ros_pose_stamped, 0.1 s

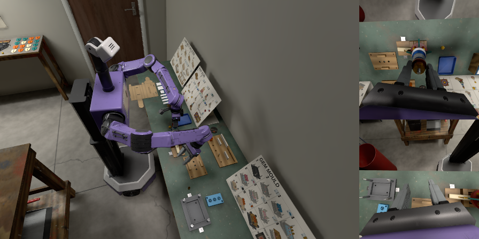R 431 -404 205, -53 -19 -82, -33 94 0, 49. L 426 -159 231, 0 0 -100, 8 100 0, 37. Base. Camera 296 -880 1171, 13 61 -78, 99 -16 4
right_pose: {position: {x: 0.4309, y: -0.4037, z: 0.2049}, orientation: {x: 0.161, y: -0.941, z: 0.052, w: 0.292}}
right_gripper: {position: 0.0486}
left_pose: {position: {x: 0.4256, y: -0.1592, z: 0.2306}, orientation: {x: -0.040, y: -0.999, z: -0.002, w: 0.000}}
left_gripper: {position: 0.0365}
base: {forward: 0.0000, left: 0.0000, turn_left: 0.000}

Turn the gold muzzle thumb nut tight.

right_pose: {position: {x: 0.4312, y: -0.4037, z: 0.2047}, orientation: {x: 0.161, y: -0.941, z: 0.052, w: 0.292}}
left_pose: {position: {x: 0.4258, y: -0.1595, z: 0.2305}, orientation: {x: -0.022, y: -1.000, z: -0.002, w: 0.001}}
